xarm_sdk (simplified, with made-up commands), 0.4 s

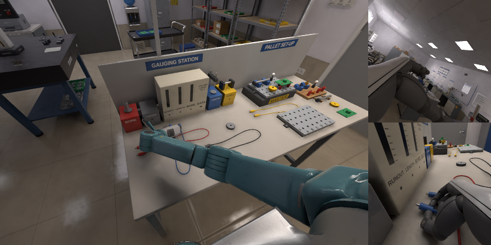R 621 -154 -2, 71 -10 -69, -13 -99 1, 0, tips 18 37 105, 18 60 107, 6 44 65. L 142 417 633, 99 12 -4, 10 -92 -37, 96, tips 15 12 123, 21 -106 124, 4 -106 125. Base. Head -22 45. Camera 134 -31 544, 66 -27 -71, -38 -93 0
right.set_servo_cartesian([620.6, -154.3, -2.4, 179.5, -46.0, -7.3])
right.set_gripper_position(0)
right.move_thumb(18.0, 37.5, 105.3)
right.move_index(18.1, 60.0, 106.8)
right.move_middle(6.4, 43.9, 65.0)
left.set_servo_cartesian([142.0, 416.9, 633.2, -96.6, -68.1, -76.9])
left.set_gripper_position(850)
left.move_thumb(15.1, 11.9, 123.1)
left.move_index(21.2, -105.6, 124.3)
left.move_middle(4.1, -106.1, 125.3)
base.move(0.0, 0.0, 0.0)
head.move(-22.2, 44.9)

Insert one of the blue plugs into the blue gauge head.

right.set_servo_cartesian([610.6, -166.2, 42.0, 179.8, -45.5, -7.5])
right.move_thumb(19.0, 44.4, 102.1)
right.move_index(19.8, 52.8, 103.6)
right.move_middle(6.3, 44.9, 62.4)
left.set_servo_cartesian([142.3, 416.8, 633.2, -96.6, -68.1, -76.9])
